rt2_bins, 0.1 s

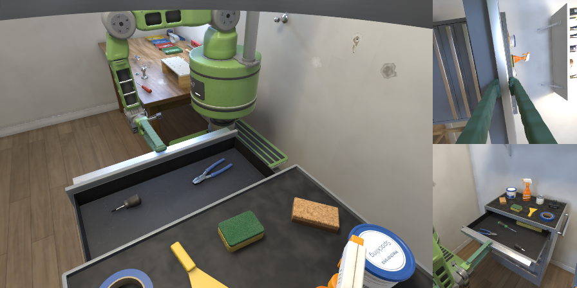R 498 289 917, -1 100 1, 0 -1 100, 21. Camera 696 995 1511, -41 -67 -62, -86 52 2

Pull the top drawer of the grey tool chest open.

0 128 127 128 127 128 128 143
